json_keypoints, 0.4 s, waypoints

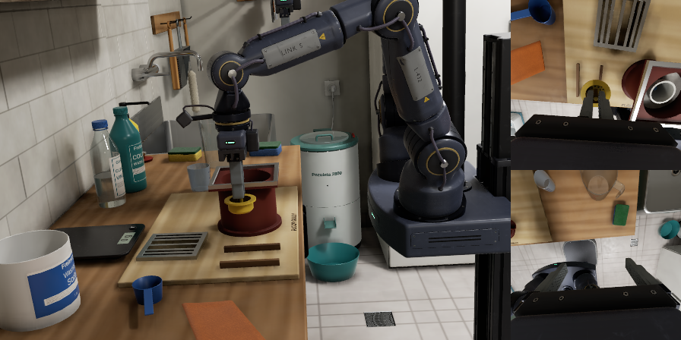R 366 -254 363, 0 0 -100, 0 -100 0, 110. L 465 401 142, 1 0 -100, 0 -100 0, 9. Base. Camera 339 1461 491, 8 -96 -28, -99 -6 -8
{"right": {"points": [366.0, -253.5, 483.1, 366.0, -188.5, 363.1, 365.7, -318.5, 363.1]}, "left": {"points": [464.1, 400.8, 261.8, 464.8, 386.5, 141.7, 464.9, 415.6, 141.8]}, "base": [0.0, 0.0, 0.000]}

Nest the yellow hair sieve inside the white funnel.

{"right": {"points": [365.9, -253.8, 483.1, 366.1, -188.7, 363.1, 365.8, -318.7, 363.0]}, "left": {"points": [466.7, 314.7, 303.4, 467.1, 301.3, 183.4, 467.2, 328.3, 183.4]}, "base": [0.0, -0.1, 0.000]}
